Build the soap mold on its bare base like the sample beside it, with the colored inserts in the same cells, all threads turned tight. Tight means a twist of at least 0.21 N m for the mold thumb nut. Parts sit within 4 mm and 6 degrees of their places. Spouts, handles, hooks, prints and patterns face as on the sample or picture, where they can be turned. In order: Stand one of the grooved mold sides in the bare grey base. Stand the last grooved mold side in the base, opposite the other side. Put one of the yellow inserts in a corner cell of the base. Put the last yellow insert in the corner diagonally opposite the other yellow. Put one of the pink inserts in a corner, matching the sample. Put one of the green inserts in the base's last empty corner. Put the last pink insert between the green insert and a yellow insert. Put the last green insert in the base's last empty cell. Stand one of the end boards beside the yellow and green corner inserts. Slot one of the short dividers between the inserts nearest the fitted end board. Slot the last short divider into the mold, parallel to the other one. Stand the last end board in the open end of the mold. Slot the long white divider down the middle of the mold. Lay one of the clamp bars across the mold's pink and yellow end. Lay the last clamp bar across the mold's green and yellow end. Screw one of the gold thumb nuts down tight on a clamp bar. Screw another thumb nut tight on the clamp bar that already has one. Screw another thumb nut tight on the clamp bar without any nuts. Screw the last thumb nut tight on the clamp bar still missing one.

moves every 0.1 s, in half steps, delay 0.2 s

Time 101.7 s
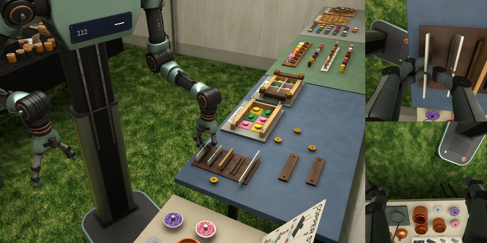C534 R390675444500600500548500588126t500425646i512574647m488574647e323621487 L514710515493600504586508449000t500507645i512493646m488493646e469638574

L579446580501450502500
L591456592500442500500
L589470593498442501500
L591482594499440503500
L589490593499440503500
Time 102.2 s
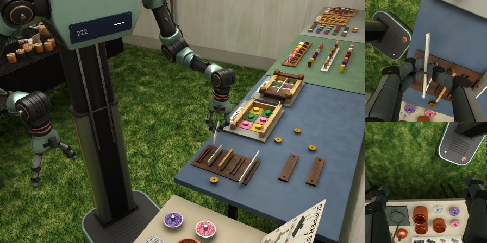C534 R390675444500600500548499588126t500425646i512574647m488574647e323621486 L530697531491600502598509482000t500507644i512493646m488493646e487631594

L591496592501438502500
L589498593500440500500
L588498591500442500500
L588498591500442500500
L589500593500440500500
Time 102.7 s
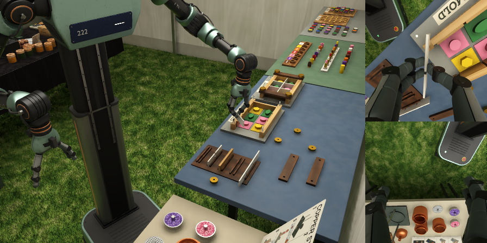C534 R390675444500600500548500588126t500425646i512574647m488574647e323621487 L554695556490599496593510536000t500507644i512493646m488493646e508610613

L588502591500440500500
L580512581500446500500
L565528566499458498500
L541538546499470498500
L517530521500486500500
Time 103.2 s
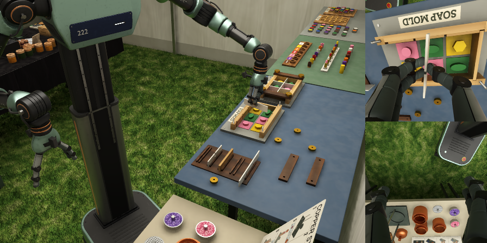C534 R390675444500600500548500588126t500425646i512574647m488574647e323621487 L577696579493599491562511578000t500507644i512493646m488493646e517601613

L502518506502496499500
hold
L496500500
hold
hold
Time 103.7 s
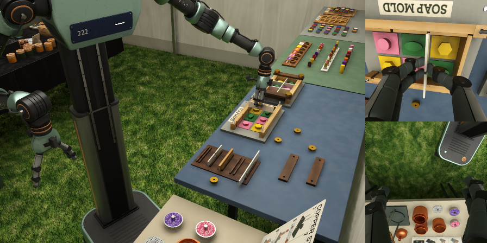C534 R390675444500600500548500588126t500425646i512574647m488574647e323621487 L583703586494599490550511586000t500507644i512493646m488493646e518607606

hold
hold
L497496499
hold
hold
hold
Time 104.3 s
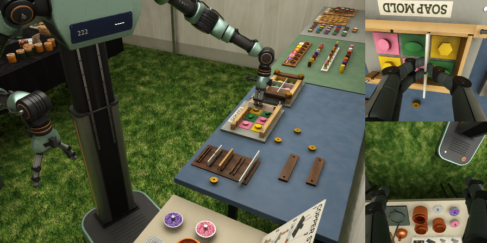C534 R390675444500600500548500588126t500425646i512574647m488574647e323621487 L583703585494599490550511586000t500507644i512493646m488493646e518607606

L496502502t500473483i500523487
L496506502499500498500
L497508499
L497510499
hold
L497502499
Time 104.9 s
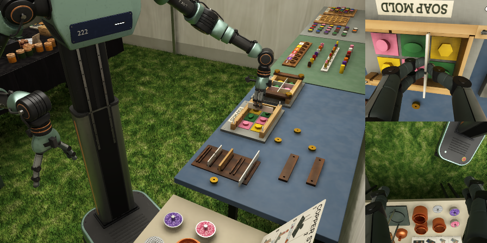C534 R390675444500600500548500588126t500425646i512574647m488574647e323621487 L582705586495599490550511586000t500507645i512493646m488493646e517607606

hold
L498498501
hold
L498506501
L498516501
L497524499
L497526499
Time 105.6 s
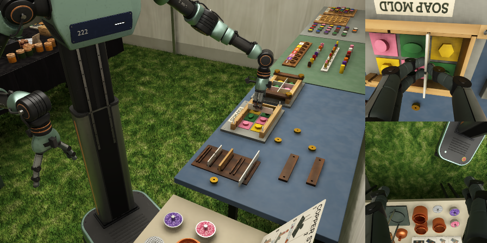C534 R390675444500600500548500588126t500425646i512574647m488574647e323621487 L582706585495599490550511586000t500507645i512493646m488493646e517609604

L498522501
L498516501
hold
L498502501
hold
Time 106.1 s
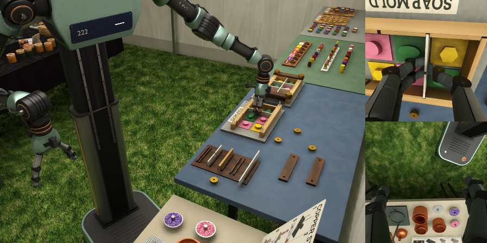C534 R390675444500600500548500588126t500425646i512574647m488574647e323621487 L582712585495599490550511586000t500507645i512493646m488493646e518612597

hold
L498500501t500479489i500518491m500519491
L498498501t500493497i500506498m500507498
L498496501t500501500i500499500m500499500
L498494501t500502500i500498500m500498500
L498486501t500503499i500497499m500497499
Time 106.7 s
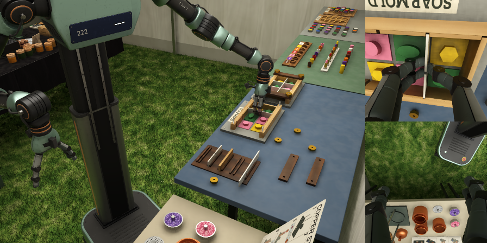C534 R390675444500600500548500588126t500425646i512574647m488574647e323621487 L582712585495599490550511586000t500508645i512492646m488492647e518612597

L497470499t500499499i500501499m500501499
L492446492500504500500t500503500i500496500m500496500
L481432480500514500500t500508500i500492500m500492500
L458446452500530500500i500492501
L438470424500544500500t500506500m500494500
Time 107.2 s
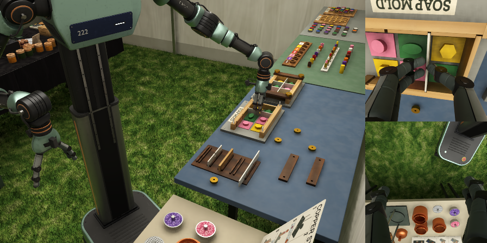C534 R391675444500600500548500588126t500425646i512574647m488574647e323621487 L582706585495599490551511585003t500510645i512490646m488490646e517609604

L426486405500554500500t500503501i500497501
L421494401500560500500
L421498399500560500500
L423498400500560500500i500499500
L423500400500560500500m500499500
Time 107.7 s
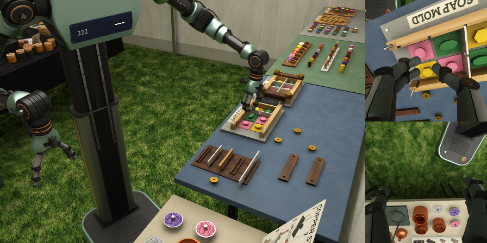C534 R390675444500600500548500588126t500425646i512574647m488574647e323621487 L567699565492600494581510558020t500519645i512482647m488482646e512608611

L421504399500560500500
L422510403500558500500
L421514401500560500500
L423514400499560498500
L421514399499560498500
